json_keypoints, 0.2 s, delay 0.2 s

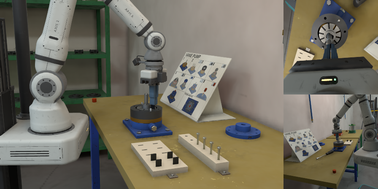R 436 38 115, 0 0 -100, 62 79 0, 3. Base. Camera 352 -1056 368, 3 98 -20, 100 -3 0
{"arm": {"points": [436.3, 38.3, 234.6, 429.0, 29.1, 114.7, 443.0, 46.9, 114.6]}, "base": [0.0, 0.0, 0.000]}

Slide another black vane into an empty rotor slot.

{"arm": {"points": [436.2, 38.1, 218.4, 429.6, 29.9, 98.5, 442.0, 45.6, 98.4]}, "base": [-0.1, 0.0, 0.000]}
